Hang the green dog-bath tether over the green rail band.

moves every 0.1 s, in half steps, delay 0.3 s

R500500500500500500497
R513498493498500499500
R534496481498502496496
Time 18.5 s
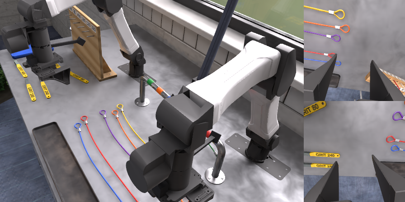C537 R428634452503600502565500424075 L526636340502600502566500425075

R558492470498504493500
R578484455495504493495
R594478448494504492500
R605476444493504489495
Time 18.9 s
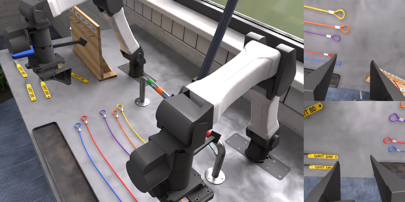C537 R432634450505600502564498423068 L526636340502600502566500425075

R608478443494506488500
R609480445494506488495
R609480445493506489500
R611480446493504489495
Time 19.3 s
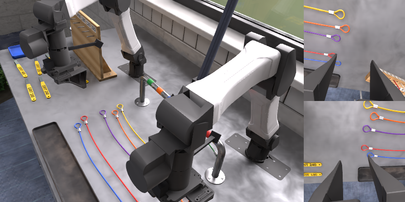C537 R449631439510599498562492422058 L526636340502600502566500425075

R611480443494504488500
R609482442494504488495
R606480439493506489500
R608480441493506489495
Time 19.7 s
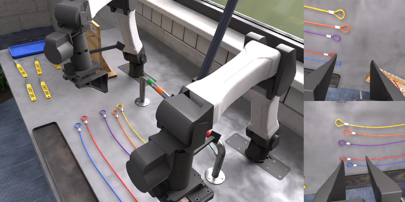C537 R469628429517598493559484421048 L526636340502600502566500425075

R608482441494506488500
R609484439494504488495
R607484438494504488500
R607482438493504489496
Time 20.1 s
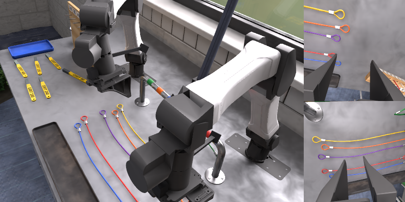C537 R489624418524596488554477419038 L526636340502600502566500425075

R607482438493504489500
R603484440493504489497
R594486448496504489500
R580488459496504492500
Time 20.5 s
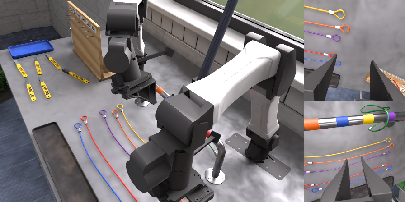C537 R509621407530594484550470419029 L526636340502600502566500425075

R557492471
R529496487500500497500
hold
R506502499501500498500
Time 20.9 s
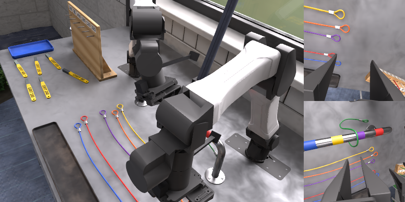C537 R525618397535591479546464419026 L526636340502600502566500425075

hold
R504502501
R507510501504504498500
R513524497509512495500
R518538497513516493500
R521546496515518491497
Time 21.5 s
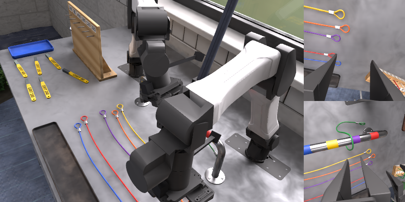C537 R527617396536591479546464419026 L526636340502600502566500425075

R521544496512516492500
R518540497507510495496
R515530497504504498500
R511518499501500498481
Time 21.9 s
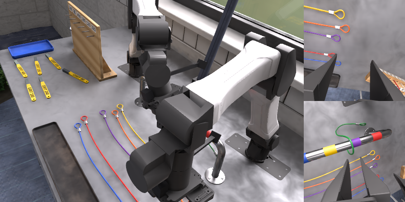C537 R530623396537591482537468413023 L526636340502600502566500425075

R508510499
hold
hold
R502504501
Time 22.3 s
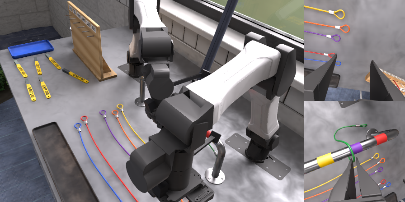C537 R532629395538591484532470410002 L526636340502600502566500425075

hold
hold
R502488504498502499500
R498468509497506497500
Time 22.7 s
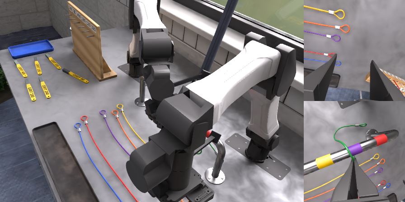C537 R532630395538591484532470410002 L526636340502600502566500425075

R493448528495508496500
R485434547492508494500
R469434570494506495500
R452446585
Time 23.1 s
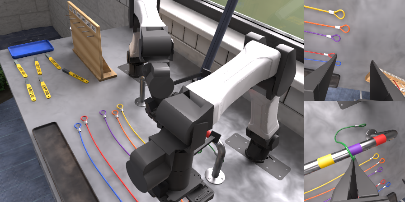C537 R532628395539591483531470410002 L526636340502600502566500425075

R440468596500500500500
R435486605503498503500
R437496606505496504500
R443500598503496503500
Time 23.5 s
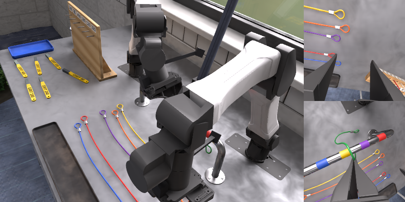C537 R526617407540589478527466410002 L526636340502600502566500425075

R453504583
R464508563
R478506539
hold
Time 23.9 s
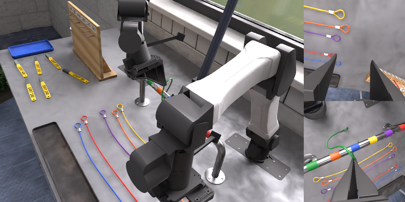C537 R514616425537591481529469409002 L526636340502600502566500425075

hold
hold
hold
hold
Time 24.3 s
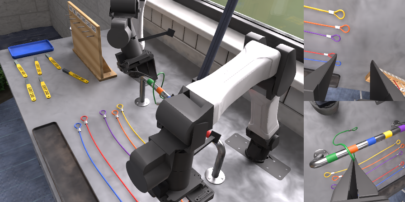C537 R509618434537591482529470409002 L526636340502600502566500425075

hold
hold
hold
hold
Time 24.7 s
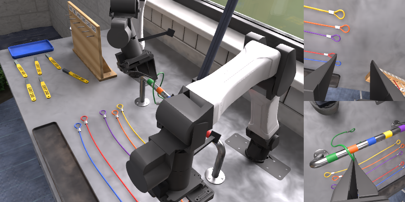C537 R509618434537591482529470409002 L526636340502600502566500425075

hold
hold
R490512512
R477528522
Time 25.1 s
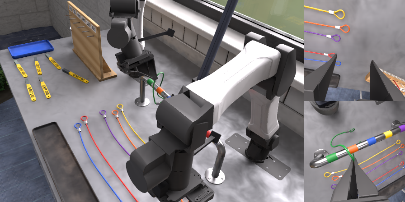C537 R509618434537591482529470409002 L526636340502600502566500425075

R470540530
R472544528500500500500
R478544524
R486538517
R491528514
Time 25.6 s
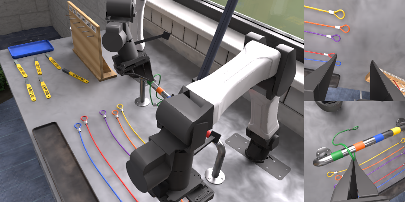C537 R505622437537591482529470409002 L526636340502600502566500425075

R494518511
hold
R497506503
hold
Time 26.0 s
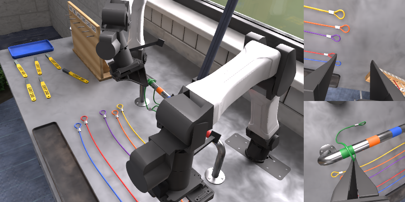C537 R502630441537591482529471409002 L526636340502600502566500425075

hold
hold
hold
R499504502500500500514
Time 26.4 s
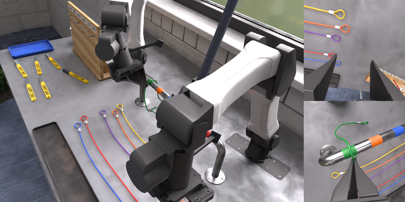C537 R502631441537591482529470409002 L526636340502600502566500425075

hold
hold
R497502503
R497498503500500500510
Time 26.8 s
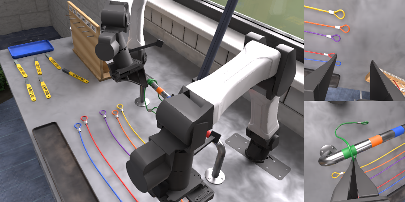C537 R502630441538591482529470409012 L526636340502600502566500425075

R491482505497500500500
R485460506492500501527
R478432495484500500500
R475416483480500499527
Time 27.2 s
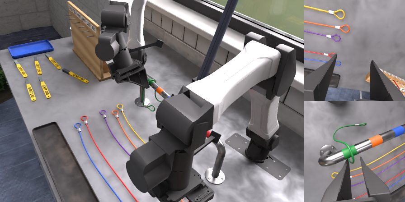C537 R502631441538591482529470409026 L526636340502600502566500425075

R475414477480500499500
R479424478483500499500
R489452486
R495480493496500499500
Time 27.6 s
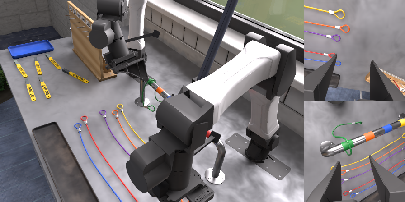C537 R498621440537589475529463412074 L526636340502600502566500425075

hold
R498498499
hold
hold
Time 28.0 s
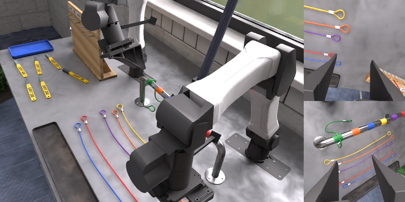C537 R496611437537587468529456415075 L526636340502600502566500425075

hold
hold
hold
hold
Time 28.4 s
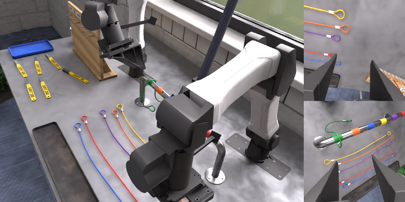C537 R495611437537587468529456415075 L526636340502600502566500425075

hold
hold
hold
hold
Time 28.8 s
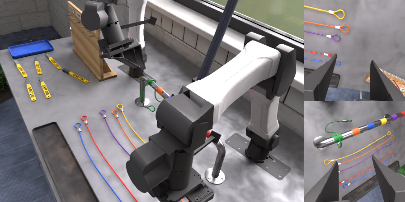C537 R496611437537587468529456415075 L526636340502600502566500425075

done
